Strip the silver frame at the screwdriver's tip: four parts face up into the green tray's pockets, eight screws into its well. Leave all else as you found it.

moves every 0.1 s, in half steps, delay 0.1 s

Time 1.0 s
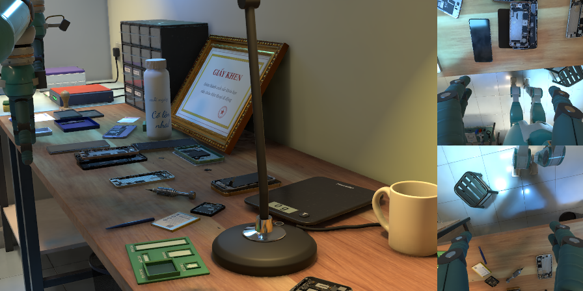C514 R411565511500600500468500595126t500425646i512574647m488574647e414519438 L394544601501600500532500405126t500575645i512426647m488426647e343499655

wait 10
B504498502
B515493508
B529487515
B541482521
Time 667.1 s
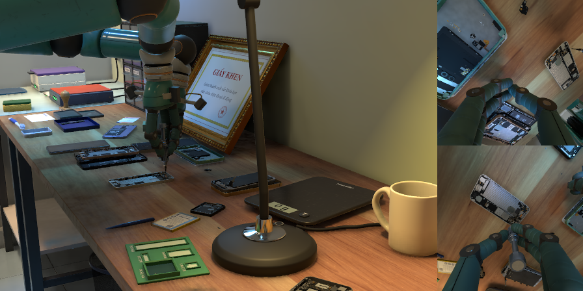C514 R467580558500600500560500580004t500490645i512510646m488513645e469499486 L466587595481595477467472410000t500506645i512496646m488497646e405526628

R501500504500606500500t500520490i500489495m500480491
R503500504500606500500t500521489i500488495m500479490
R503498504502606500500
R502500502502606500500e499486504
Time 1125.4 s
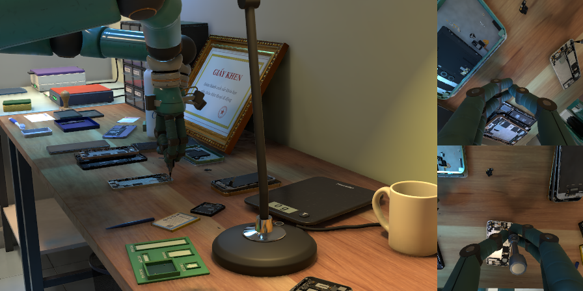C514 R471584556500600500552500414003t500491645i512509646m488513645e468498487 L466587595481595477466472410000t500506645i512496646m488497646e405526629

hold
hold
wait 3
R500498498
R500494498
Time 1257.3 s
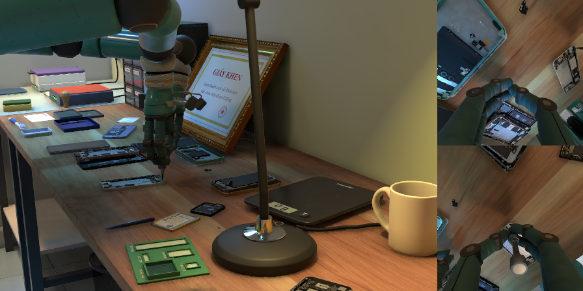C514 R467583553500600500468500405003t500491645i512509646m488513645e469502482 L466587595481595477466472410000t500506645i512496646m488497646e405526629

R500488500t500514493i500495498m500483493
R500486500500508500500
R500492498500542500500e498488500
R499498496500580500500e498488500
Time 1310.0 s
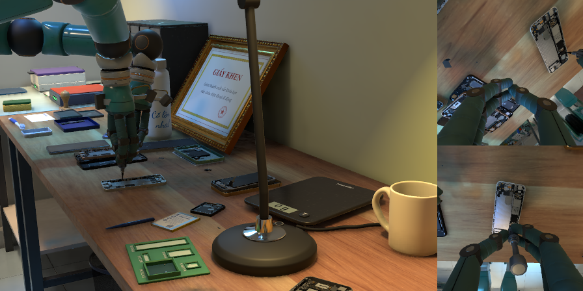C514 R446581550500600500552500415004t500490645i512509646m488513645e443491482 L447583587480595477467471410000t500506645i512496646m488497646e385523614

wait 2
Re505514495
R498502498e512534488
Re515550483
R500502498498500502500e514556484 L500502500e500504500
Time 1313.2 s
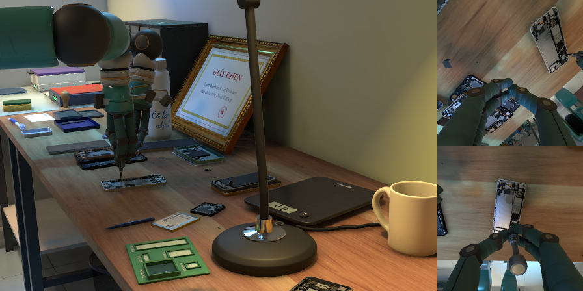C514 R446581550500600500552500415004t500490645i512509646m488513645e447515476 L447583587480595477467471410000t500506645i512496646m488497646e385523614

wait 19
R502508500
R502514500
R502514500
R500510500
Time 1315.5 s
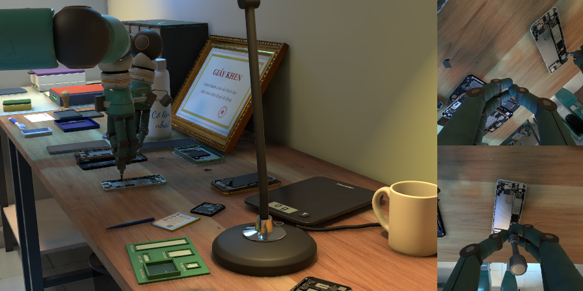C514 R446583550500600500552500415004t500490645i512509646m488513645e447516476 L447583587480595477467471410000t500506645i512496646m488497646e385523614

R500508500
R500506500
Rt500515493i500494498m500481491
R500506500t500517491i500493497m500479490
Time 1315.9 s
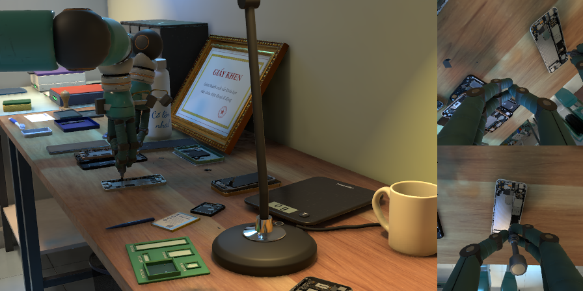C514 R446584550500600500552500415004t500490645i512509646m488513645e447516476 L447583587480595477467471410000t500506645i512496646m488497646e385523614

Rt500519490i500491496m500478489
Rt500521489i500490496m500477489
hold
Rt500520489
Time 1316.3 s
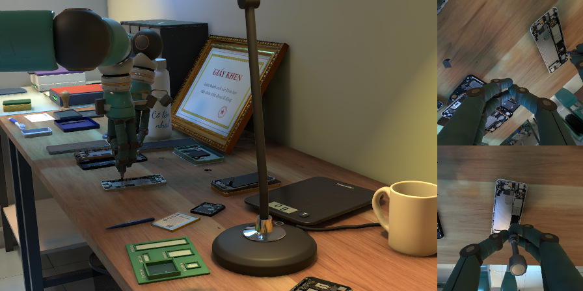C514 R446584550500600500552500415003t500491645i512509646m488513645e447516476 L447583587480595477467471410000t500506645i512496646m488497646e385523614

hold
hold
hold
hold
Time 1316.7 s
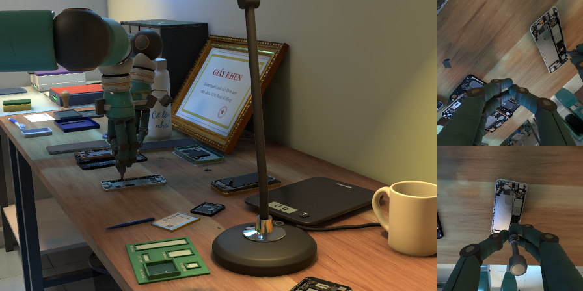C514 R446584550500600500552500415003t500491645i512509646m488513645e447516476 L447583587480595477467471410000t500506645i512496646m488497646e385523614

hold
hold
hold
hold
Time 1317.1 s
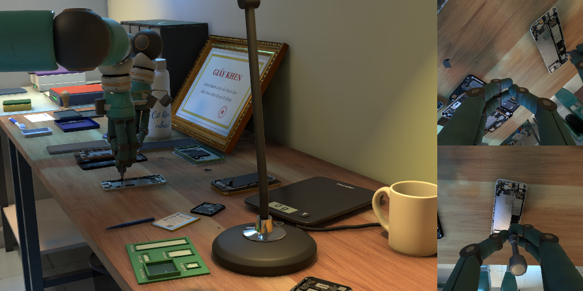C514 R446584550500600500552500415003t500491645i512509646m488513645e447516476 L447583587480595477467471410000t500506645i512496646m488497646e385523614

hold
hold
R500500498
R500494498
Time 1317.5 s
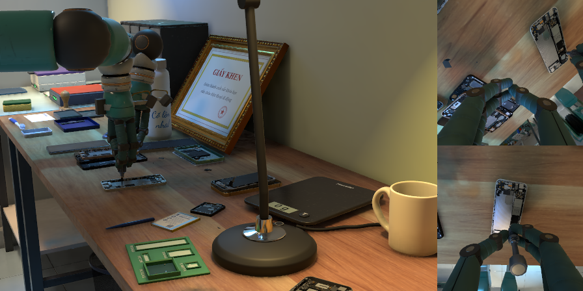C514 R446584550500600500552500415003t500491645i512509646m488513645e447516476 L447583587480595477467471410000t500506645i512496646m488497646e385523614

hold
Rt500515493i500495498m500481491
Rt500514494i500496499m500482492
hold
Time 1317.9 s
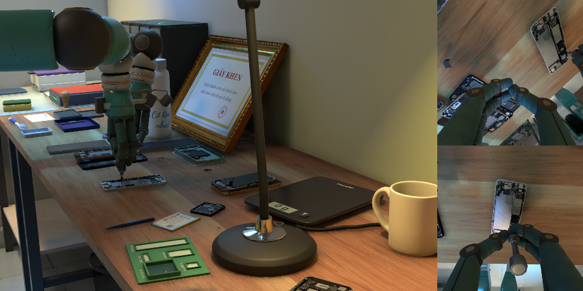C514 R446583550500600500552500415004t500490645i512509646m488513645e447516476 L447583587480595477467471410000t500506645i512496646m488497646e385523614

hold
R498502500
R498504500
R500506500
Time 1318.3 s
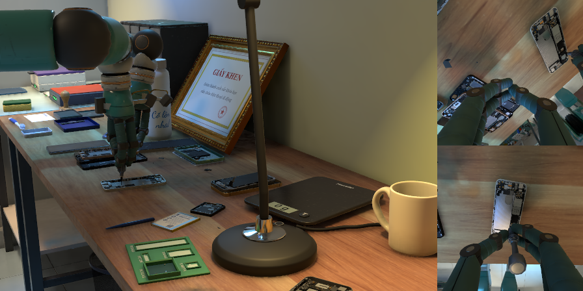C514 R446583550500600500552500415004t500490645i512509646m488513645e447516476 L447583587480595477467471410000t500506645i512496646m488497646e385523614

hold
R500504500
Rt500517491i500493497m500481491
Rt500519490i500491496m500479490
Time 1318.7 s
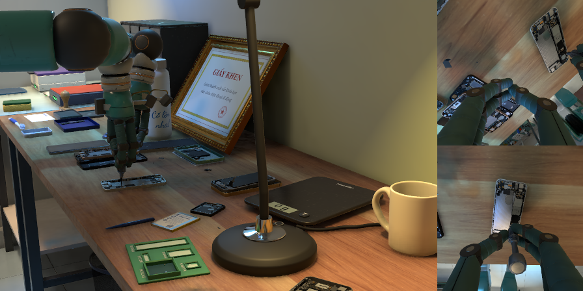C514 R446584550500600500552500415004t500490645i512509646m488513645e447516476 L447583587480595477467471410000t500506645i512496646m488497646e385523614

R500504500t500521488i500490495m500478489
Rt500521489
hold
R500504500t500520489m500477489
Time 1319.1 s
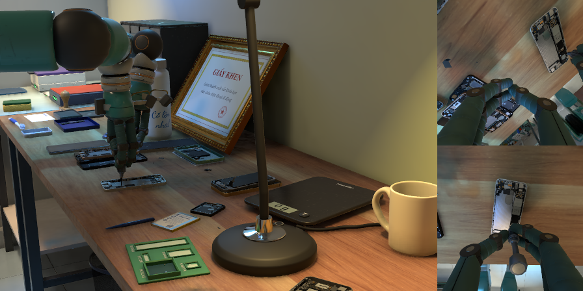C514 R446584550500600500552500415003t500491645i512509646m488513645e447516476 L447583587480595477467471410000t500506645i512496646m488497646e385523614

hold
hold
hold
hold
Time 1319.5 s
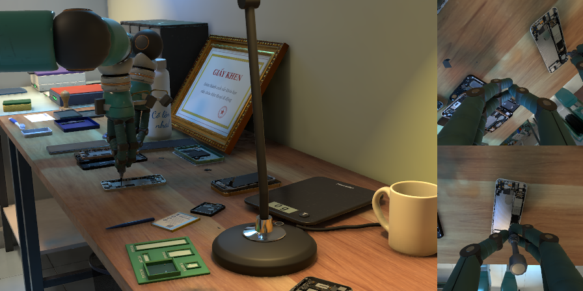C514 R446584550500600500552500415003t500491645i512509646m488513645e447516476 L447583587480595477467471410000t500506645i512496646m488497646e385523614

hold
hold
hold
hold
R500500500
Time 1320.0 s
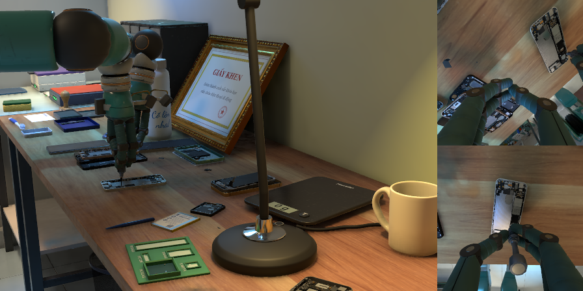C514 R446584550500600500552500415003t500491645i512509646m488513645e447516476 L447583587480595477467471410000t500506645i512496646m488497646e385523614

R500498500
hold
Rt500515493i500495498m500481492
R500500500t500514493i500496498m500482492
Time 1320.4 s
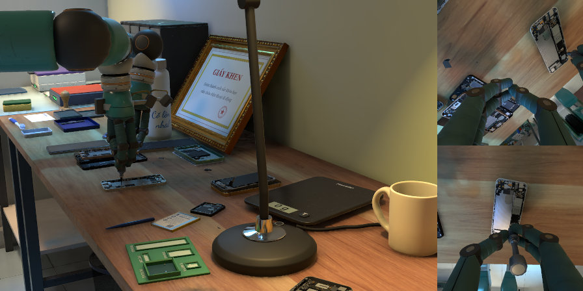C514 R446584550500600500552500415003t500491645i512509646m488513645e447516476 L447583587480595477467471410000t500506645i512496646m488497646e385523614

R500502500
R500504500
R500504500
Rt500515493i500494498
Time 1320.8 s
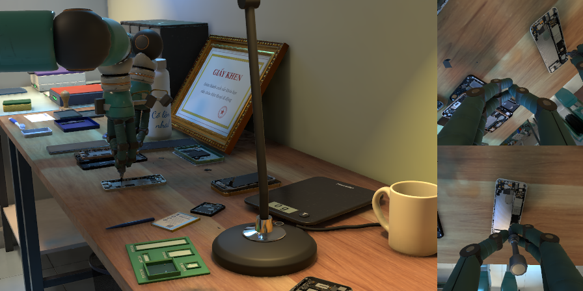C514 R446584550500600500552500415004t500490645i512509646m488513645e447516476 L447583587480595477467471410000t500506645i512496646m488497646e385523614

R500504500t500517491i500492497m500480490
Rt500519490i500490497m500478490
Rt500521489i500490496m500477489
hold
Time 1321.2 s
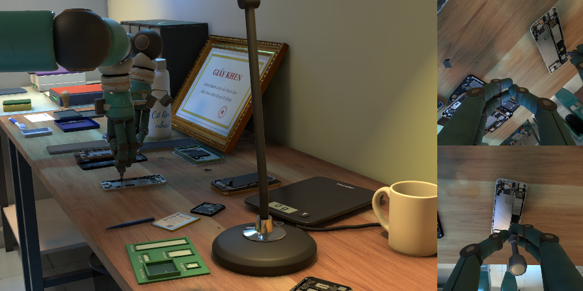C514 R446584550500600500552500415003t500491645i512509646m488513645e447516476 L447583587480595477467471410000t500506645i512496646m488497646e385523614

hold
hold
hold
hold
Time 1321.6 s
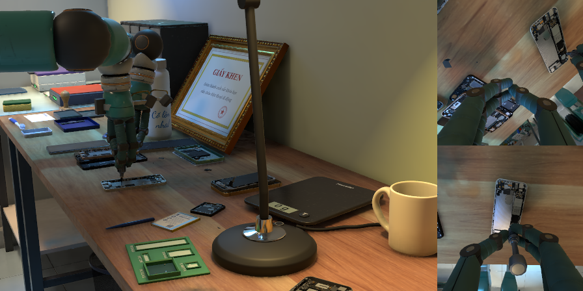C514 R446584550500600500552500415003t500491645i512509646m488513645e447516476 L447583587480595477467471410000t500506645i512496646m488497646e385523614

hold
hold
hold
hold
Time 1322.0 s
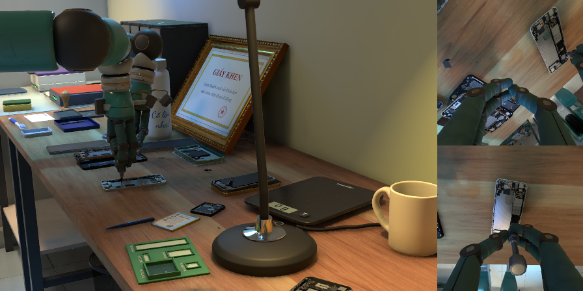C514 R446584550500600500552500415003t500491645i512509646m488513645e447516476 L447583587480595477467471410000t500506645i512496646m488497646e385523614

hold
R500504500500470500500
R498504500500438500500
R496504501500416500500
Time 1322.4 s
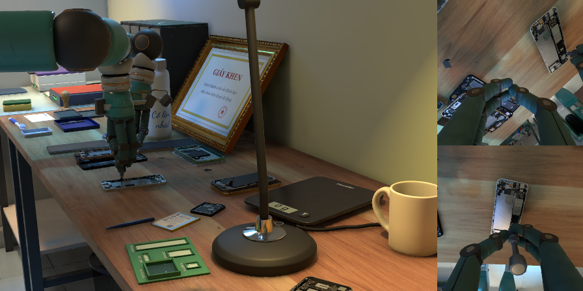C514 R446584550500600500559500419003t500491645i512509646m488513645e447516476 L447583587480595477467471410000t500506645i512496646m488497646e385523614

R496504501500404500500e500496500
R498504500500396500500
R498504498498396500500
R498504498498396500500
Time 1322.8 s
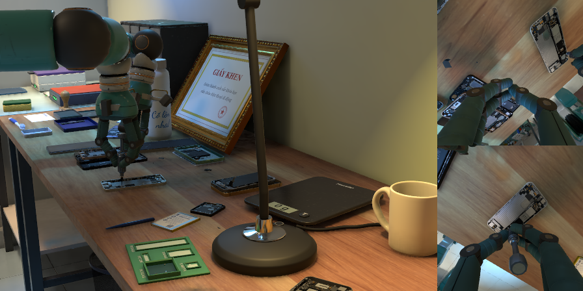C514 R446584550500600500596500473003t500491645i512509646m488513645e447516476 L447583587480595477467471410000t500506645i512496646m488497646e385523614

R498504498500396500500e500498498
R497504496500394502500
R497504496500402500500
R500504498500438500500
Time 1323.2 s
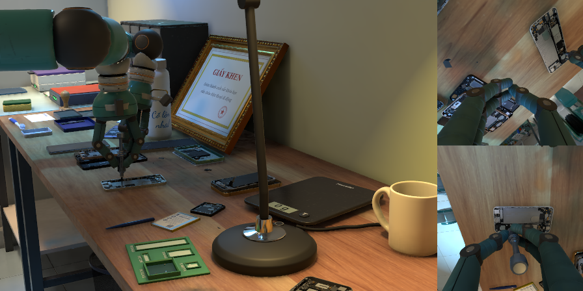C514 R445584550500600500588500547003t500491645i512509646m488513645e447516476 L447583587480595477467471410000t500506645i512496646m488497646e385523614

R500504498500476500500
hold
R500504500
hold
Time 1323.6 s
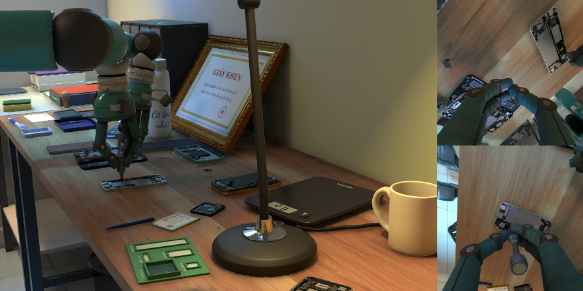C514 R445584550500600500572500570003t500491645i512509646m488513645e447516476 L447583587480595477467471410000t500506645i512496646m488497646e385523614

hold
hold
hold
hold
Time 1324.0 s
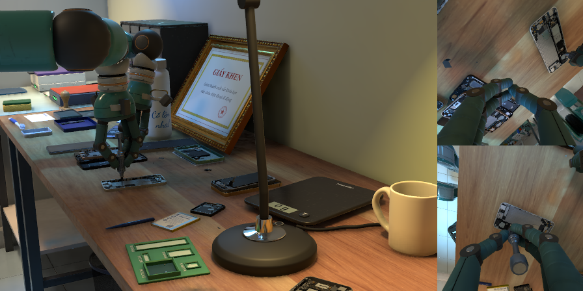C514 R445584550500600500572500570003t500491645i512509646m488513645e447516476 L447583587480595477467471410000t500506645i512496646m488497646e385523614

hold
hold
hold
hold
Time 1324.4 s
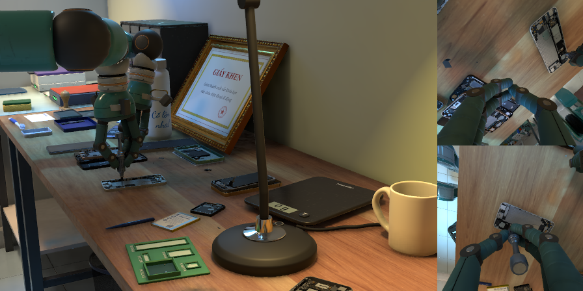C514 R445584550500600500572500570003t500491645i512509646m488513645e447516476 L447583587480595477467471410000t500506645i512496646m488497646e385523614

R500500500
R500498500
hold
Rt500515493i500495498m500482492
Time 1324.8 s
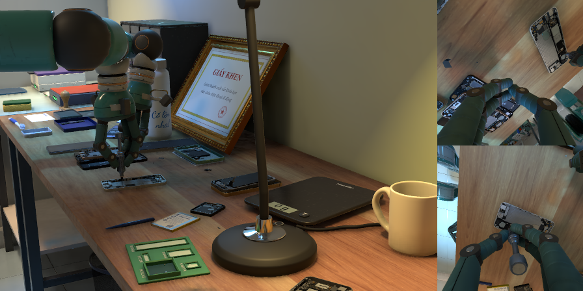C514 R445584550500600500572500570003t500491645i512509646m488513645e447516476 L447583587480595477467471410000t500506645i512496646m488497646e385523614

R500500498t500514493
R500502498
R500504500
R500504500
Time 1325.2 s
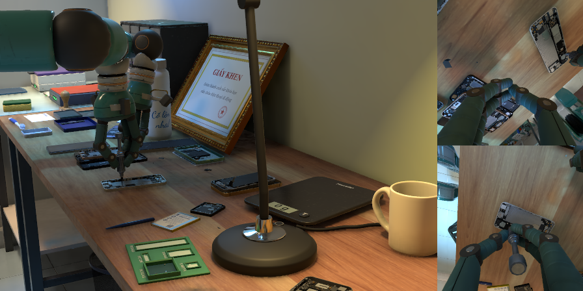C514 R445584550500600500572500569004t500490645i512509646m488513645e447516476 L447583587480595477467471410000t500506645i512496646m488497646e385523614

hold
hold
Rt500517491i500493497m500481491
Rt500519490i500491496m500479490
Rt500521489i500490496m500478490
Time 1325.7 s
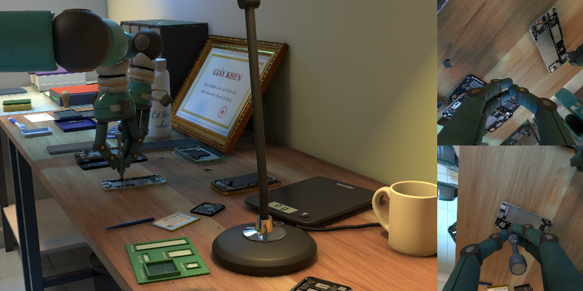C514 R445584550500600500572500569003t500490645i512509646m488513645e447516476 L447583587480595477467471410000t500506645i512496646m488497646e385523614

hold
hold
Rm500478489
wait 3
R500498500
R500494500
Rt500518491i500492497m500480491
